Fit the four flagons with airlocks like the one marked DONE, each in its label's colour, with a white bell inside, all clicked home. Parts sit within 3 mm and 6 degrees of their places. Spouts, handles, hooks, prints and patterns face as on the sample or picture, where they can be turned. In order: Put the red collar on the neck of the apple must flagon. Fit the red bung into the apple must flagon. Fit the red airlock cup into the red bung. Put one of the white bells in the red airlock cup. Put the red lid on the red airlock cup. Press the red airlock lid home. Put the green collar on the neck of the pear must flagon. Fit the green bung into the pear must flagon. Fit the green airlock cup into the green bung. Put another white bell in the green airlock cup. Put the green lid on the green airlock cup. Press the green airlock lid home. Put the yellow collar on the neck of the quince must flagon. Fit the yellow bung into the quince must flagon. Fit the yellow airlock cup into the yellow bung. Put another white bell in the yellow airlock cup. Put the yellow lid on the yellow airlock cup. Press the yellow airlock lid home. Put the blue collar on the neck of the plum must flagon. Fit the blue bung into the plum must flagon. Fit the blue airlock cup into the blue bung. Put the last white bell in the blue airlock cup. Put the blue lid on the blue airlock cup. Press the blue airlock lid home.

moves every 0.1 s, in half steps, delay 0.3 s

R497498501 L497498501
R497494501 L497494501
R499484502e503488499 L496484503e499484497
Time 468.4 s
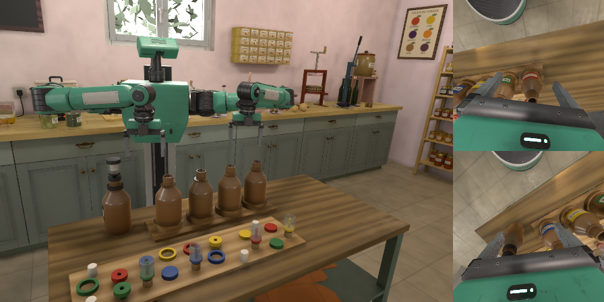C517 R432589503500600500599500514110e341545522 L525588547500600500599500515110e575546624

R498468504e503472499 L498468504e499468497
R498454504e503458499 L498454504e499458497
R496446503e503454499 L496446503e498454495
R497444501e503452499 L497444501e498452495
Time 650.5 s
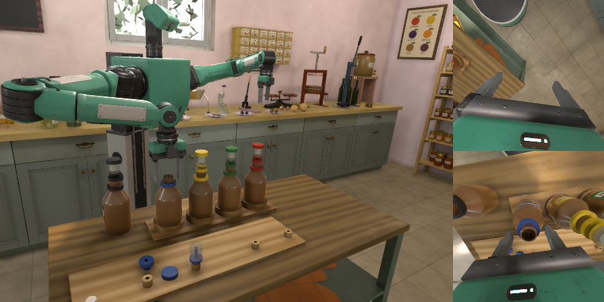C517 R457598478500600500585500552068e370533447 L553555646500600500542500591110e517515730

R490516406
R489536399
R489550399
R490556402
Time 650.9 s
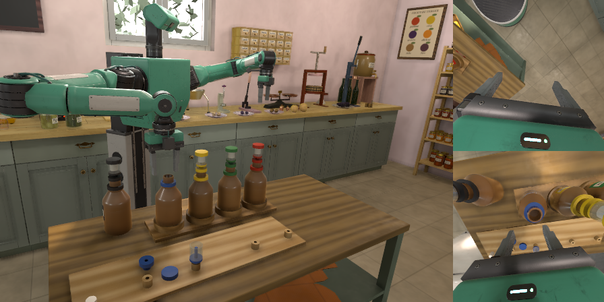C517 R456593465500600500585500552060e364531448 L553555646500600500542500591110e517515730

R490562406
R491566409
R491574413
R492578421
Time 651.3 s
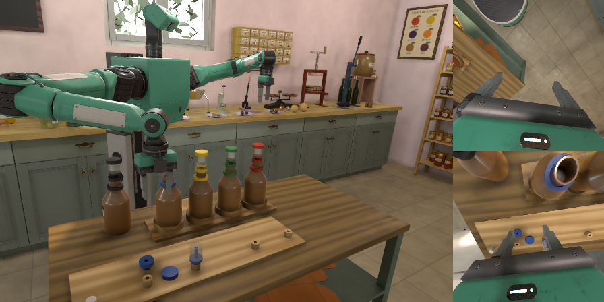C517 R454605444500600500585500552060e362531449 L553555646500600500542500591110e517515730

R494580435e532512489 Le502500496
R496576454
R500560473
R495548491
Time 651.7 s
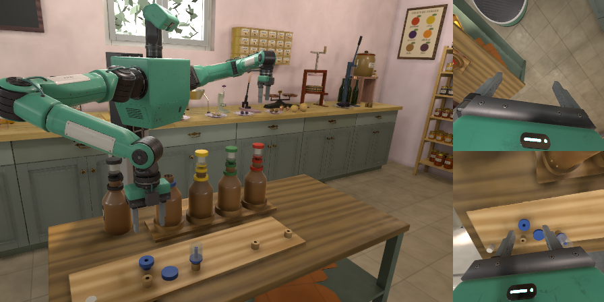C517 R452621427500600500585500552060e367534448 L553555646500600500542500591110e517516730

R498528499
R499512502
R499502502500502500500
R499500502
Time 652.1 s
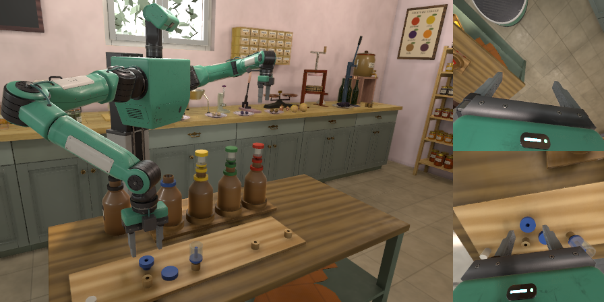C517 R451632423500600499585500553060e371536446 L553555646500600500542500591110e517516730

hold
hold
hold
R497512501
R497526501
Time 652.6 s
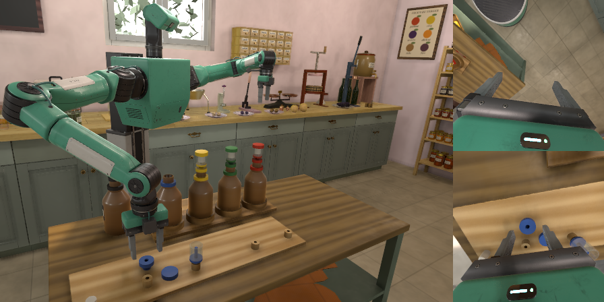C517 R451633423500600500585500552060e371536446 L553555646500600500542500591110e517516730

R497534501
R499530502
R499520502
R497510501
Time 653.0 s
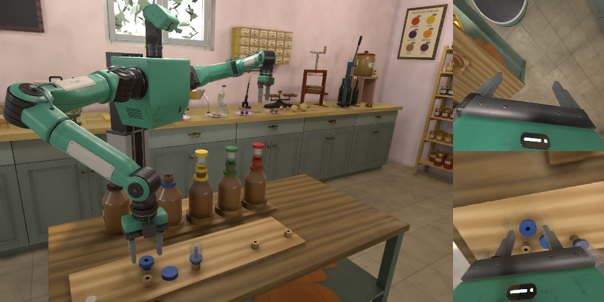C517 R451637423500600500585500552060e373538446 L553555646500600500542500591110e517516730

hold
hold
R499498502500500500460
R499498502500500500460
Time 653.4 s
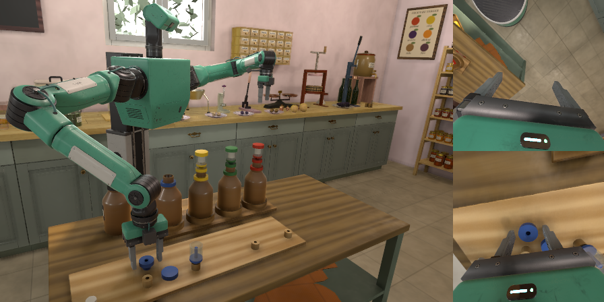C517 R451641423500600500585501552060e374539446 L553555646500600500542500591110e517516730

R499498502500500500460
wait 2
R499498502500500500460
R499498502500500500490
R499498502500500500490
R499498502500500500490
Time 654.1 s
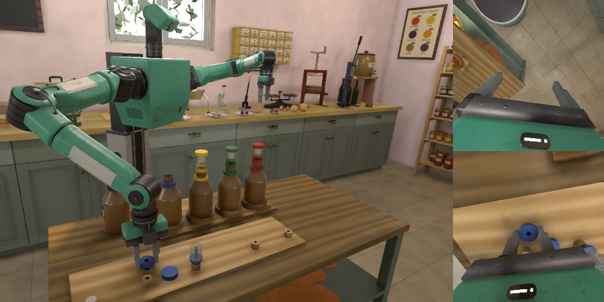C517 R451641423500600500585501552040e374539446 L553555646500600500542500591110e517516730

R499496502
R499492502
R499482502
R498468504
R499444515
R500422529
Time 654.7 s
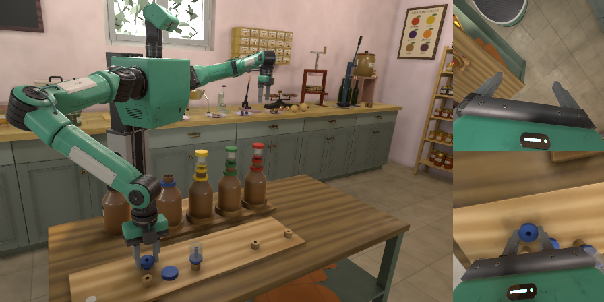C517 R451640423499600500585501552039e373538446 L553555646500600500542500591110e517516730

R503412548
R504412562
R506416570
R507420574
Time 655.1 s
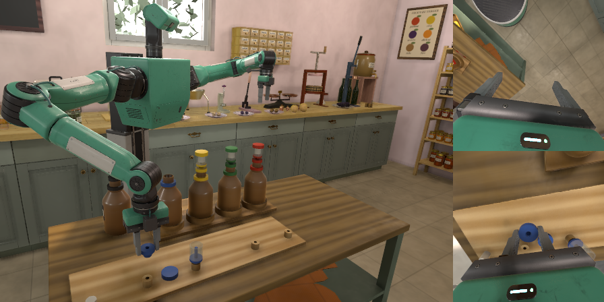C517 R451627427500600499586501552039e368534447 L553555646500600500542500591110e517516730

R507424579
R508426581
R507428583
R508430586
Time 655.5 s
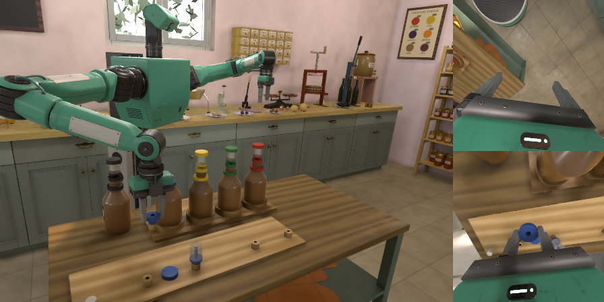C517 R453610442500600499586501552039e363532449 L553555646500600500542500591110e517516730

R508434586
R508440586500498500500
R508452581
R506466571
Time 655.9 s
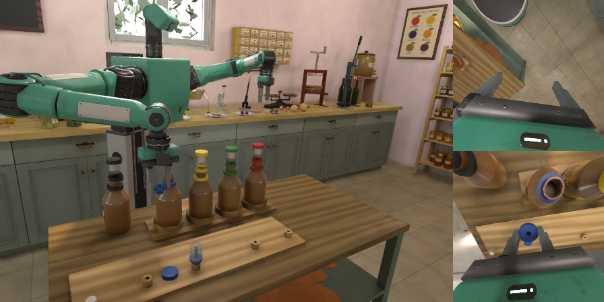C517 R455595459500600500586500552039e364531449 L553555646500600500542500591110e517516730

R504490551
R503510530
R500516513
R497510505
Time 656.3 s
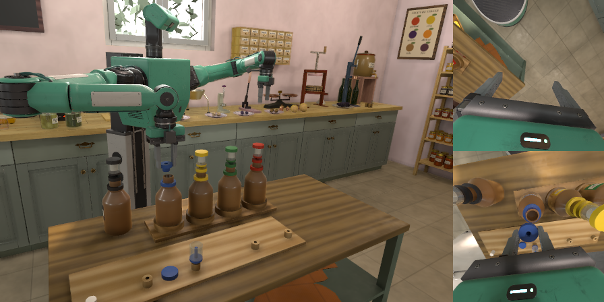C517 R457586475500600499585500552039e369532447 L553555646500600500542500591110e517516730

R497504501
hold
hold
hold
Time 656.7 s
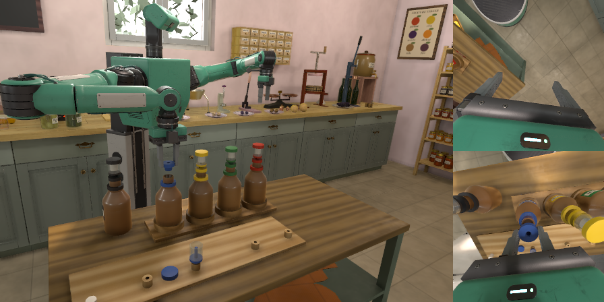C517 R458589478500600500585500552039e370532446 L553555646500600500542500591110e517516730

R497510501
R497518501
R497520501
R500518500
R499518502
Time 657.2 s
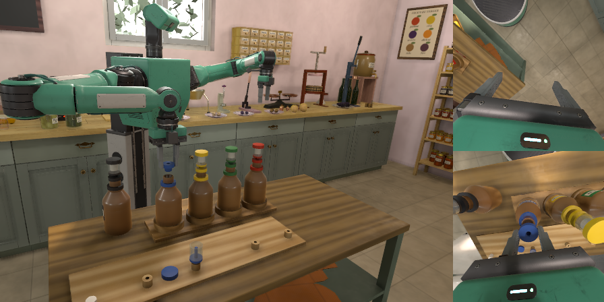C517 R457590478500600500585500552039e370533446 L553555646500600500542500591110e517516730

R499516502
R497514501
R498514499e503494499 Le501498498
R498512499
